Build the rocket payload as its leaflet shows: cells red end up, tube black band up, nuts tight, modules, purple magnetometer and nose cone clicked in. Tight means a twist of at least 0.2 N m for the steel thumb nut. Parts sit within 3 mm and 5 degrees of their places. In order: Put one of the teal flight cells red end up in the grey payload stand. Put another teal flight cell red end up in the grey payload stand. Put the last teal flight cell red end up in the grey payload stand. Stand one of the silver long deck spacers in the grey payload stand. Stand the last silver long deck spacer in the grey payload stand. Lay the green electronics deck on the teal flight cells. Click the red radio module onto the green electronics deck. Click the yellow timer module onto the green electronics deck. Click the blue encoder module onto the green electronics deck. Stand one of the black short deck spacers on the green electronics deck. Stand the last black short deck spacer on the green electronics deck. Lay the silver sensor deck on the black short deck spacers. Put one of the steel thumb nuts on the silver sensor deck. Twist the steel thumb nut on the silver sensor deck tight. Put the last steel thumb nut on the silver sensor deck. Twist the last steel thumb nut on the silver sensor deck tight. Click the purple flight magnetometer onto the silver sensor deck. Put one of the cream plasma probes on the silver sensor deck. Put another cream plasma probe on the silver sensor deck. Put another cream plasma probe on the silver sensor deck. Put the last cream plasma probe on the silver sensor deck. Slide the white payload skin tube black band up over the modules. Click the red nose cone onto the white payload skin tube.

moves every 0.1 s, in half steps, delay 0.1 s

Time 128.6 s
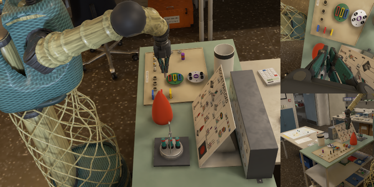C541 R498765591501600501600499496007e471639492

R500482388e434510394
R500484388e430514395
R500486388e425520399
R500488388e423528403
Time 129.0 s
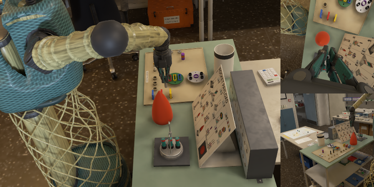C541 R499761564501600501600499496007e455642469

R500490388498500501500e420534405
R499492389e416540411
R499496389e415548415
R500500388e414556420
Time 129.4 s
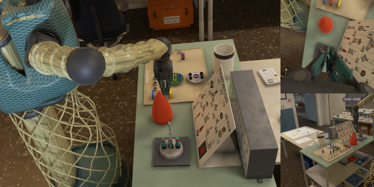C541 R498759543501600501600499496007e437651448

R500504388e415566425
R500514388e417578431
R501522392e423584441
R500538410e440578456
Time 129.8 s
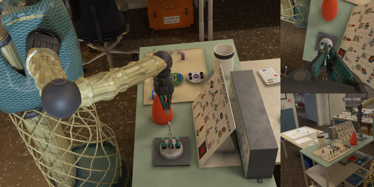C541 R499761516501600501600499496007e418669433

R500546436e463562473
R500542464
R500532487
R500518500
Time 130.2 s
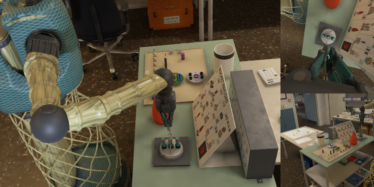C541 R499769506500600501600500496007e413677429

R500508503
R500504503
hold
R499500498
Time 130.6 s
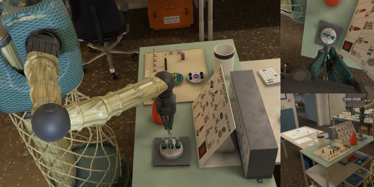C541 R499771507500600500600500495007e414677429

hold
hold
hold
hold
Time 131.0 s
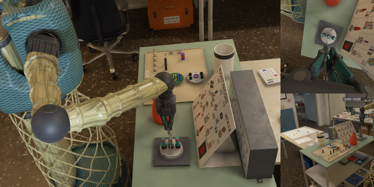C541 R499771506500600500600500495007e413677429

hold
hold
hold
R498500501
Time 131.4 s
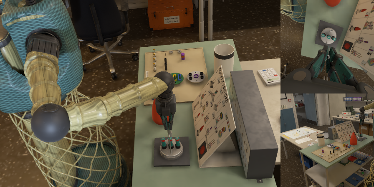C541 R499771506500600500600500495007e413677429

R498502501
R498506501
R498510501
R501510502
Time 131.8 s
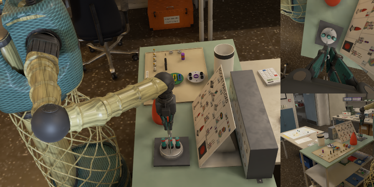C541 R498773506500600500600500495007e414677429

R501510502
R498510501
R498512501
R500500500
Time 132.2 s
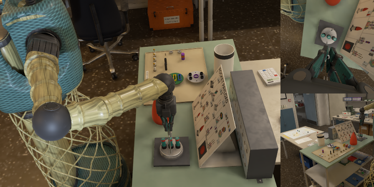C541 R499774506501600499600499495007e415676430

hold
hold
hold
hold
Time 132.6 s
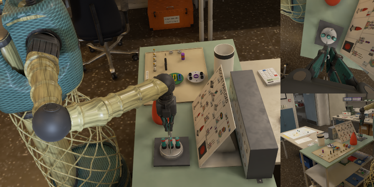C541 R499774506500600500600500495007e414677430

hold
R498504501
R498508501
hold
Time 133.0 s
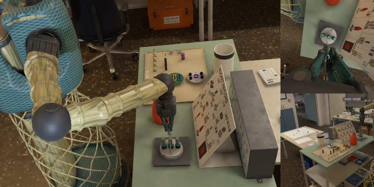C541 R499774506501600500600499495007e414677430

hold
R498508501
hold
hold
R498504501
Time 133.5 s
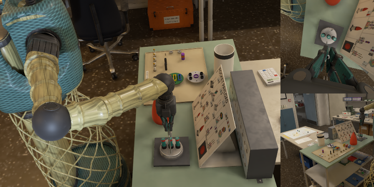C541 R499774506501600500600499495007e414677430

R498498501
R497498502
hold
R497502502
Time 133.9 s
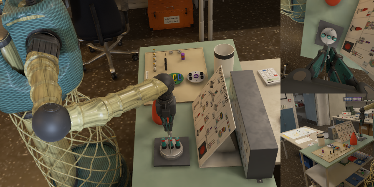C541 R498774506500600500600500495007e414677430

R497506502
R498506501
hold
hold
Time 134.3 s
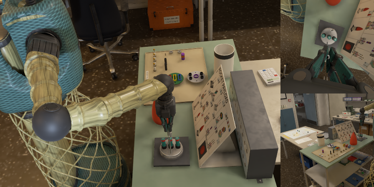C541 R498775506500600500600500495007e414677430

hold
R500500503
R500502503
R500504500
hold
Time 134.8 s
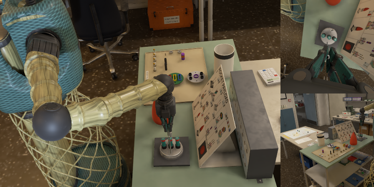C541 R498775507500600500600500495007e415677430

hold
hold
R500514503
R500532503
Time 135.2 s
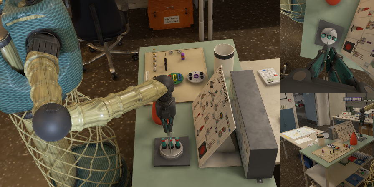C541 R498776506501600500600500495007e415676430

R500554500
R500572500e529502510
R500580500e537504514
R498580501e543502519
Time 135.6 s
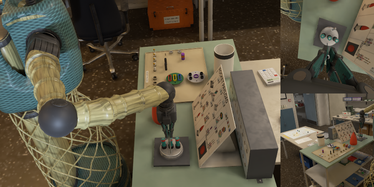C541 R498789506500600500600500495007e422676433

R501574502e543502519
R498568501e535508515
R498550501e528508513
R500532500e516506508
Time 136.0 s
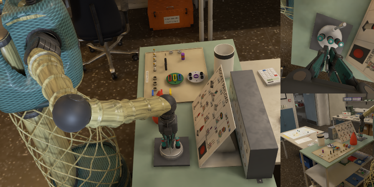C541 R498805506500600500600500495007e431676437

R500516500
R498508501
hold
hold
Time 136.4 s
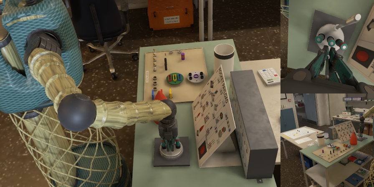C541 R498808506500600500600500495007e432677438

R500502503501500502540
R500502503500500500540
R500500500500500500540
R500498500500500500540
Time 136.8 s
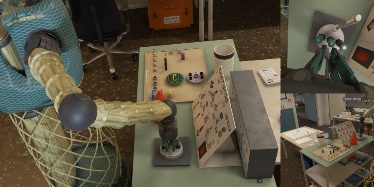C541 R498809506500600500600500496041e433676438

R498498501500500500540
R500498503500500500528
hold
hold
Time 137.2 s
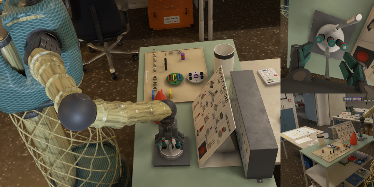C541 R498808506500600500600500495090e433676438

hold
hold
R498484501
R498464501
R498434501e458496479
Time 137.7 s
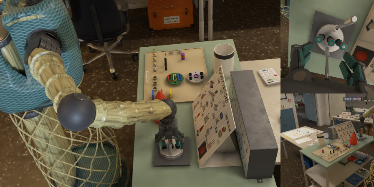C541 R498803506500600500600500496090e430676437

R498410501e447498475
R501400502e449500477
R501404504e458502482
R502424516
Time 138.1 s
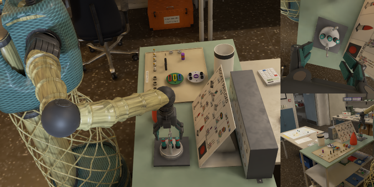C541 R498785506501600500600499495090e419676431

R503444533
R507456563
R509464592e576426554
R508472611e589428567
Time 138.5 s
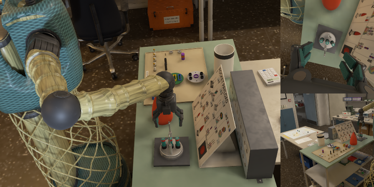C541 R500775519500600500600500495090e427665438

R508480616500498500500e591436576
R509486615e590444582
R510492612e587454584
R510496612e584462587
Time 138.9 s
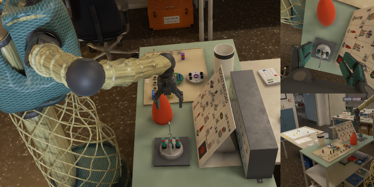C541 R502772543500600499600500496090e447652456

R511498614e582470591
R512500615e579476596
R511504614e573484595
R508508613502498499500e569490596
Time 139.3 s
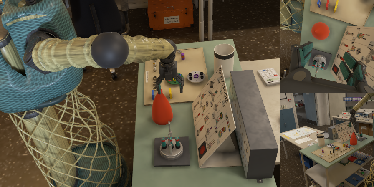C541 R504772568500600499600500496090e465646477

R510510612e565494599
R513512613e561500600
R512516615e558506602
R511520614e554512603
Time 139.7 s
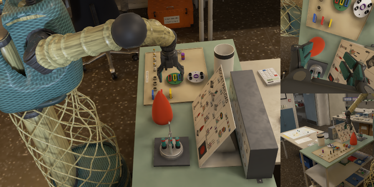C541 R506775592500600499600500497090e479645500

R511524611e549516604
R512530608502498499500e545522602
R512534608e541528603
R510540607e537534601
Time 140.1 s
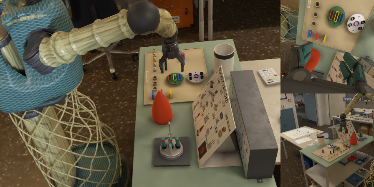C541 R508781616500600499600500498090e489650523

R511548604e534540601
R510556597e530548596
R511564591e526554591
R509578579502498499500e523562587
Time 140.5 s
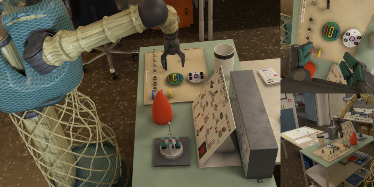C541 R510793637500600499600500498090e496660544

R508586568e519566579
R504586548e516568559
R504576528
R503556510
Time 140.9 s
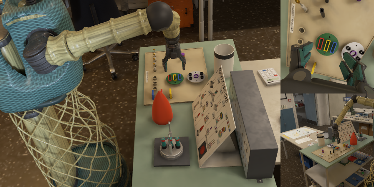C541 R511811648500600499600500499090e499674558

R502534503
R503518500
R500510500
R500504500
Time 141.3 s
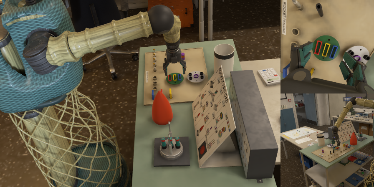C541 R511816649500600500600500499090e500677560

hold
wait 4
R497508500
R494520499
R494530499
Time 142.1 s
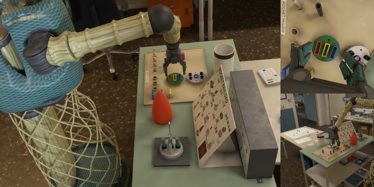C541 R511817649500600500600500499090e500678561

R497534500e504528505
R497528500e503522500
R497518500
R498508501
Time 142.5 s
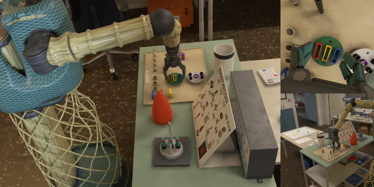C541 R510824648500600500600500499090e500683562

R498506501
hold
hold
hold
